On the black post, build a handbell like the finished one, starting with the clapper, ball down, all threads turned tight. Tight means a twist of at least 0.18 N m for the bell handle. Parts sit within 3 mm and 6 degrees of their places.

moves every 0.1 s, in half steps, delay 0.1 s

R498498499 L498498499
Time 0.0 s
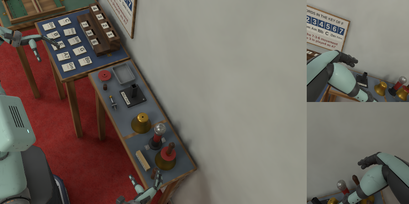C559 R525774336486531594598494517081t513490603i518589604m503590605e464788238 L424762457572543445440498420081t513510603i518411604m503411605e341806477

Lm500501500
Li498500500m500516499
R496496498 Li496500500m500537488
Li496500500m501547468
L496496498i497500500m502535463
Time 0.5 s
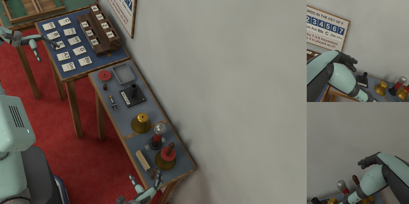C559 R525773336486531594598494517081t513490603i518589604m503590605e464788238 L424762457572543445440498420068t513510603i514411604m504448592e341806477

Lm501515473
hold
Lm500501494
hold
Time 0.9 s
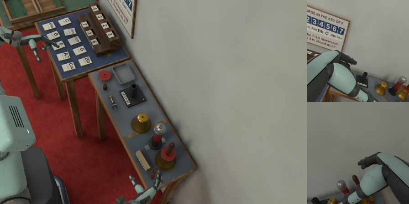C559 R525773336486531594598494517081t513490603i518589604m503590605e464788238 L424762457572543445440498420061t513511603i513411604m505463565e341805477

R496488498 L496490498e483484494
R493470496501500498500e499484502 L493474496501500498500e455458482
R491456496e499472502 L491458496e447434476
R493450496e500466504 L493450496e451424478
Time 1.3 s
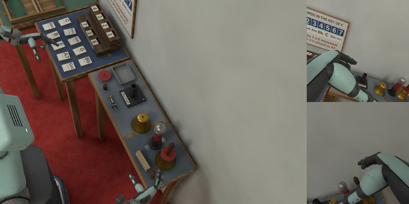C559 R524768336486531594598493517081t513490603i518589604m503590605e464785238 L423756457572543446440499420060t513511603i513411604m505464563e334797474

R499458497e501464507 L498456499e458426481
R504476500e502474505 L504472502e467442486
R505494503499500502500 L507490504499500502500e480464490
R504502502 L505500503e493488496
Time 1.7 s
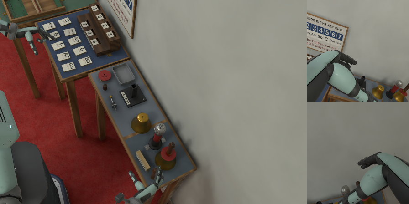C559 R525762336486531594598494517081t513490603i518589604m503590605e464779239 L424750457572543445440498420060t513511603i513411604m505464563e327784470

Le496498498
hold
hold
hold
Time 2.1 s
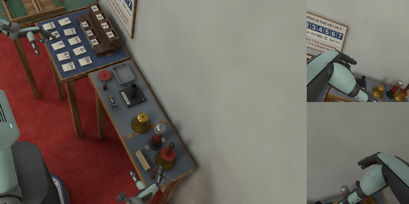C559 R525763336486531594598494517081t513490603i518589604m503590605e464779239 L424751457572543445440498420060t513511603i513411604m505464563e326784470

B506496500
B516489500
B528481500
B538475500
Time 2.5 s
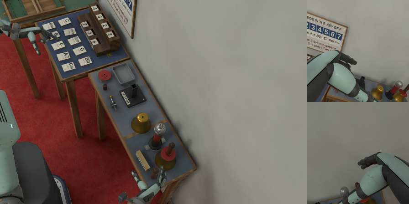C559 R531761335486532594598493517081t513490603i518589604m503590605e472779237 L429750456572542445440498420060t513511603i513411604m505464563e334784468

B545471500
B548468500
B546468500
B542472500
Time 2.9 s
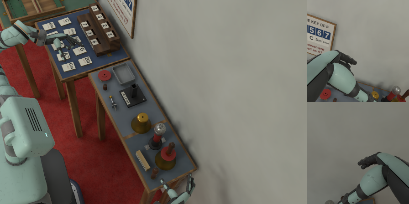C559 R555763330486531594598494517081t513490603i518589604m503590605e490779233 L454751451572544445440498420060t513511603i513411604m505464563e352784464

B535477500
B525483500
B513492500
hold
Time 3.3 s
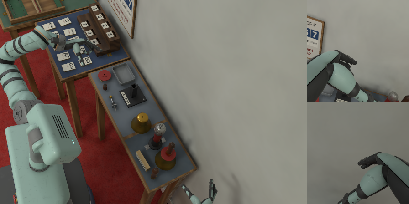C559 R572763325486531594598494517081t513490603i518589604m503590605e509778228 L471750446572544446440498420060t513511603i513411604m505464563e371784460

hold
hold
hold
hold
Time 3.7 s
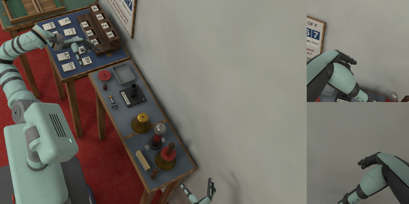C559 R569762326486531594598494517081t513490603i518589604m503590605e509779229 L468750447572543445440498420060t513511603i513411604m505464563e371784460

hold
hold
hold
hold
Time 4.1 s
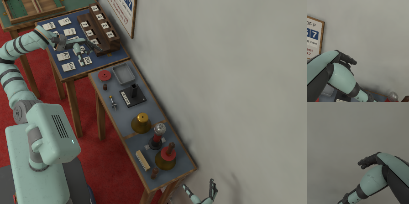C559 R570762326486531594598494517081t513490603i518589604m503590605e509779229 L469750447572543445440498420060t513511603i513411604m505464563e371784460

hold
L500500500
L505512503504500504500
Re500500500 L513534506511502514500e515506510
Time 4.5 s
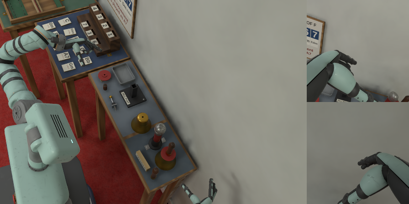C559 R570762326486531594598494517081t513490603i518589604m503590605e509779229 L469751447572544446440498420060t513511603i513411604m505464563e371784460

L518558509516504521500e530512517
Re500502500 L523576512524506528500e533516519
L530592512531510536500e541516520
L528602511538514541500e549514522
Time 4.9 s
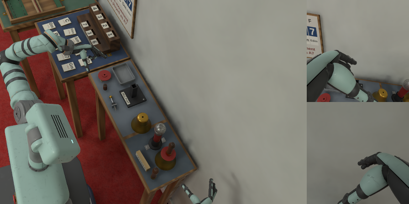C559 R570762326486531594598494517081t513490603i518589604m503590605e509779229 L474767450560564451437499422060t513511603i513411604m505464563e376787463

L524610510544518546500e556512523
L520606510549520549500e557510524
L516596512554522549500e558504522
L511586514555526547500e556500518
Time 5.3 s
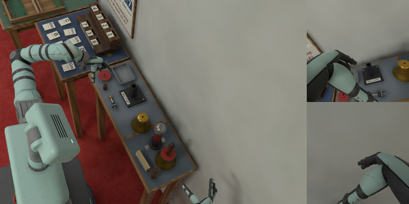C559 R570762326486531594598494517081t513490603i518589604m503590605e509779229 L479795454520595477425500433060t513511603i513411604m505464563e391791469

L505570513554526544500e555498516
L501552516551524541500e551496514
L500538518547524536500e544494511
L499526515541520529500e534492508
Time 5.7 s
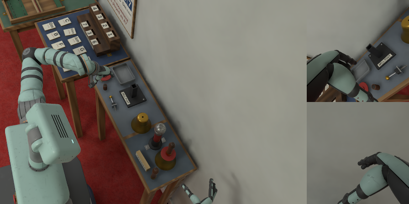C559 R570762326486531594598494517081t513490603i518589604m503590605e509779229 L479808459488598514414497449060t513511603i513411604m505464563e401790472

L498514513531516522500e527492504
L498506508522510515500e518496504
L496502503510504507500
L497498501504502502500
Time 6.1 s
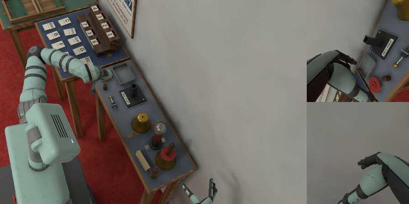C559 R570762326486531594598494517081t513490603i518589604m503590605e509779229 L479810462478592533411494455060t513511603i513411604m505464563e405788473

hold
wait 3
L496498498
L496496498
hold
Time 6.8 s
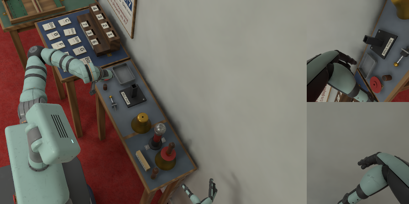C559 R570762326486531594598494517081t513490603i518589604m503590605e509779229 L479810462478592533411494456060t513511603i513411604m505464563e405788473

hold
L508514493
L520532483
L531548473504500500500e552534499
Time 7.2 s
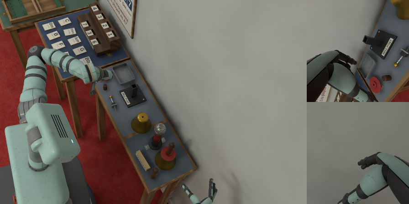C559 R570762326486531594598494517081t513490603i518589604m503590605e509779229 L479811461477592533411494456060t513511603i513411604m505464563e406789473

L538560463510502503500e569552496
L539568457520506505500e576560491
L536570453527508504500
L529562454527508504500e574540481
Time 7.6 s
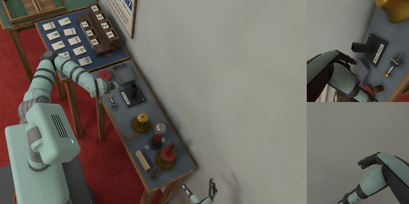C559 R570762326486531594598494517081t513490603i518589604m503590605e509779229 L489827453476586544410496457060t513511603i513411604m505464563e424801471

L520552459522508504500e566516484
L514540467516506503500e553506488
L510530476510504503500e538502490
L504514487e521500495
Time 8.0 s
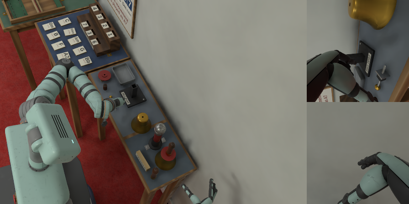C559 R570762326486531594598494517081t513490603i518589604m503590605e509778229 L494838446475577559408500461060t513511603i513411604m505464563e436803468

hold
hold
hold
L496512504t500495501i500505501
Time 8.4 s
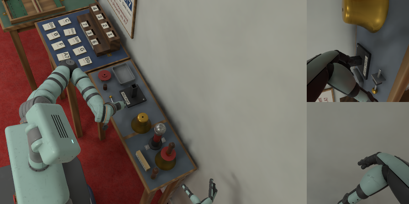C559 R570762326486531594598494517081t513490603i518589604m503590605e509779229 L494839445476577559408500462060t513511603i513411604m505464563e437803468

L495528511t500489501i500510501
L493532514500502500500t500488501i500513501
L490532515t500487500i500513500
L490528515t500488500i500513500
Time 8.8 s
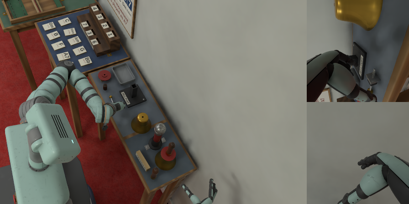C559 R570762326486531594598494517081t513490603i518589604m503590605e509779229 L494845447476577560407500462043t513499605i513423605m505464563e432806468

L493522514t500488500i500512500
L494516513t500488500i500512500
L494510508t500490500i500512500
L496504504t500491500i500512500
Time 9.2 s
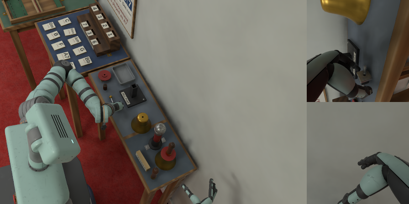C559 R570762326486531594598494517081t513490603i518589604m503590605e509779229 L492850450476577560407500462021t513485605i513439605m505464563e429806469

Lt500491500i500511500
Lt500490500i500505500
Lt500498499i500503499
Lt500496498i501507497m500500498
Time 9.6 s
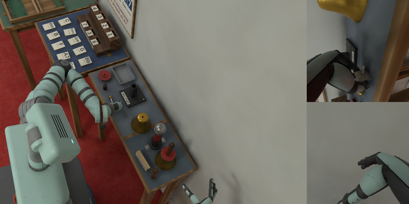C559 R570762326486531594598494517081t513490603i518589604m503590605e509779229 L492851451476577559407500463008t513476605i513448606m505464563e429806469

Lt501491497i502513496m500500497
Lt501487496i502514495
Lt501490497i502510497m500500497
Lt501494499i501505499
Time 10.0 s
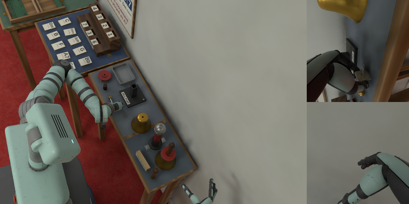C559 R570762326486531594598494517081t513490603i518589604m503590605e509779229 L492851451476577559407500463007t513476604i513451605m505464560e429806469

Lm500500497
hold
Lm500500497
L498494499
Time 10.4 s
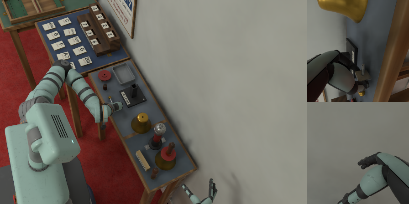C559 R570762326486531594598494517081t513490603i518589604m503590605e509779229 L492851451476577559407500463008t513477604i514450605m505463557e429806469

L498484499
L500470500m500500498
L503456504495500497500
L507448508487500496500t500493498i501507497m500499498
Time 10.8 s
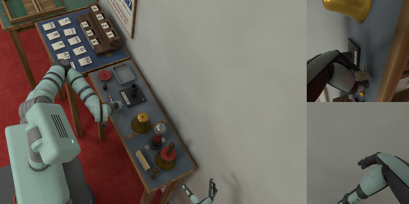C559 R570762326486531594598494517081t513490603i518589604m503590605e509779229 L493846451476577559407500463008t513477604i514450605m505463555e429803470

L510448512478498491500t500491498i501509497
L513450515471498486500t500489497i501510496
L512454517468498484500t501488497i502512496
L510456516467498486500t501486496i502513495
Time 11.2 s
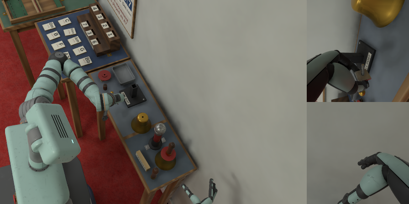C559 R570762326486531594598494517081t513490603i518589604m503590605e509779229 L496836453482588543408501461007t513476604i513450605m505462553e422791473

L508460515467498486500t501485495i502514494
L511464514466498483500
L509466513466498483500
L508466515468498484500t501486496
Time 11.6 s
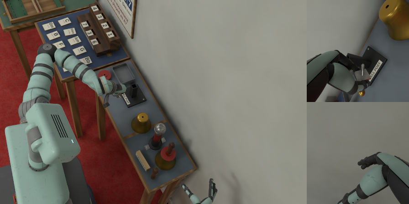C559 R570762326486531594598494517081t513490603i518589604m503590605e509779229 L498829456493598519409501460007t513476604i513450605m505462553e413781474

L509466513467498486500
L507466512465498485500
L507468512466498483500
L509468513468498484500
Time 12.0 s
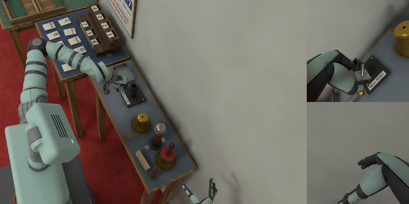C559 R570762326486531594598494517081t513490603i518589604m503590605e509779229 L501822458503600497409501458007t513476604i513451605m505462553e407774473

L511468514467498486500
L513470515465498485500
L514472518466496483500
L517474520468496484500
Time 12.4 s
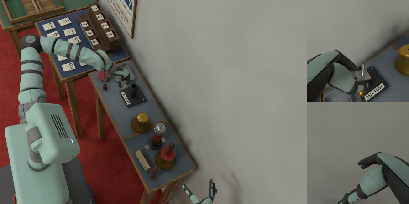C559 R570762326486531594598494517081t513490603i518589604m503590605e509779229 L504816460514595471410501456007t513476604i513451605m505462553e403768471

L522480522468498484500
L526484524468498484500
L528486525470498485500
L528488525471498486500
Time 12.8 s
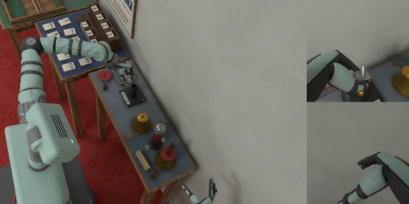C559 R570762326486531594598494517081t513490603i518589604m503590605e509779229 L510811465527580447411500454007t513476604i513451605m505462553e404778473

L524496519478498489500t501488497i502512496m500500499
L515506510487498494500t502489497i502510497
L504506504t502488497i502512496
L500498500t502490497i502511496
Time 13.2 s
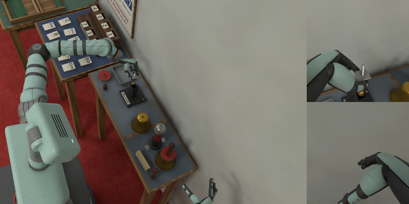C559 R570762326486531594598494517081t513490603i518589604m503590605e509779229 L515811469533570437412499453007t513476604i513450605m505462552e407786473

Lt501495499i501506498
L498496499500500500500
Lt500494499m500500501
L498500499
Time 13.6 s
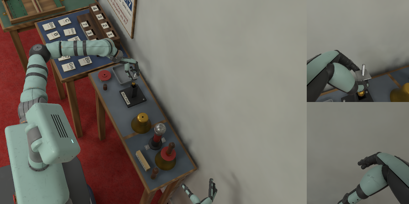C559 R570762326486531594598494517081t513490603i518589604m503590605e509779229 L516811469533570437412500453008t513477604i514450605m505462552e408786473

L499508497500498496500
L499520497501496494500
L499530497500498496500
L499536497
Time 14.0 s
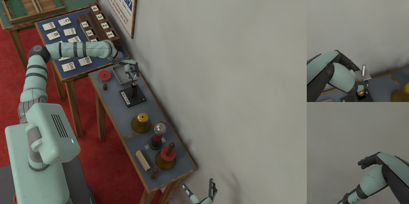C559 R570762326486531594598494517081t513490603i518589604m503590605e509779229 L516815469536569437412502452008t513477604i514450605m505462553e407790473

L498538499
L498536499
L498528499
L496520498
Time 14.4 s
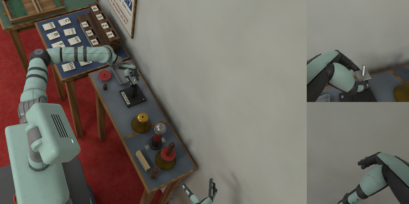C559 R570762326486531594598494517081t513490603i518589604m503590605e509779229 L516823469536569437412502452008t513477604i514450605m505462553e407795472

L496510498
hold
hold
hold
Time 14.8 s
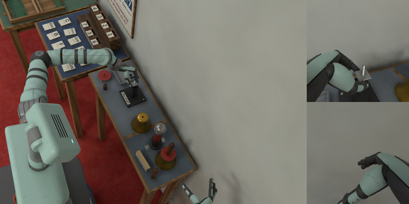C559 R570762326486531594598494517081t513490603i518589604m503590605e509779229 L516826469536569437412502452008t513477604i514450605m505462553e407796472

L499498502500498500500
L499500502
L498500499
L498502499
L498504499
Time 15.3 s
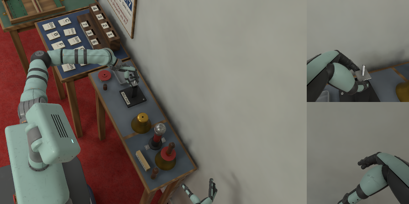C559 R570762326486531594598494517081t513490603i518589604m503590605e509779229 L516827469537569437413502451008t513477604i514450605m505462553e407796472

L498504499
hold
Lt501493498
Lt501491498i501509498
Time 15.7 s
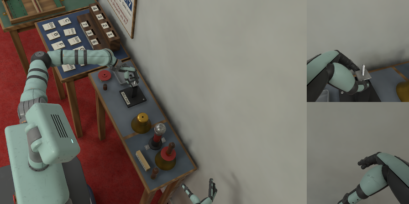C559 R570762326486531594598494517081t513490603i518589604m503590605e509779229 L516828469537569437413502451008t514476604i514450605m505462553e407797472

Lt500490497i501510497
Lt500492498i501508497
L499500497t500497499i500503499
Lt500501500i500499500
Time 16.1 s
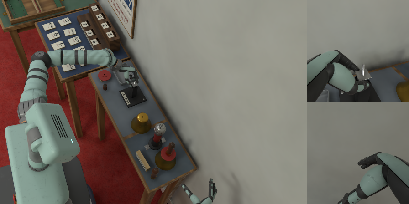C559 R570762326486531594598494517081t513490603i518589604m503590605e509779229 L516828469537569437413502451008t514477604i513450605m505462553e407797472

Li500498500
Lt500502500i500497500
Lt500503500i500497500
Lt499507500i500492500m500500501
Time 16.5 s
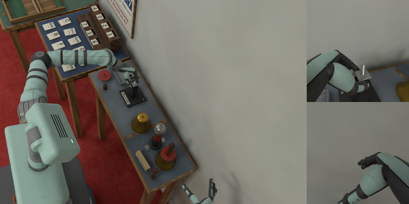C559 R570762326486531594598494517081t513490603i518589604m503590605e509779229 L516828469537569437413502451010t514477604i513448605m505462553e407797472

Lt498513500i500485500m500502503
Lt498513500i500488500m500500505
Lt499507500i500494500m500500505
Lt499499500m500500505
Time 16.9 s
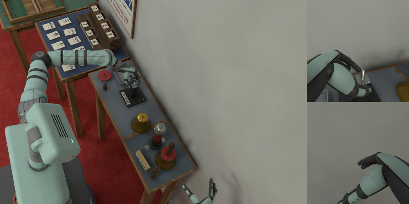C559 R570762326486531594598494517081t513490603i518589604m503590605e509779229 L516828469537569437413502451029t513490604i513434605m505463557e407797472

Lm500500504
Lm500500503
Lt500498500
hold
L498498499
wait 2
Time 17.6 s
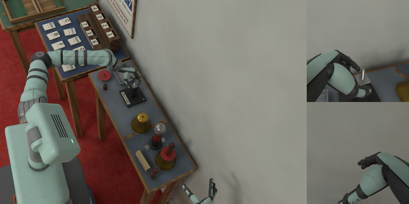C559 R570762326486531594598494517081t513490603i518589604m503590605e509779229 L516828469537569437413502451026t513487604i513434605m505463562e407797472

hold
L493486505t500506500i499494500
L489472508t500512500i499488500
L491460496499496502500t500516500i499484500
L497454474501492503500t500517499i500486499
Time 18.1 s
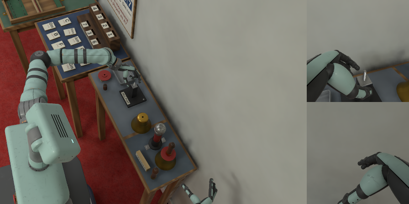C559 R570762326486531594598494517081t513490603i518589604m503590605e509779229 L515825470537569438413502451038t512495604i512426605m505463562e406793472

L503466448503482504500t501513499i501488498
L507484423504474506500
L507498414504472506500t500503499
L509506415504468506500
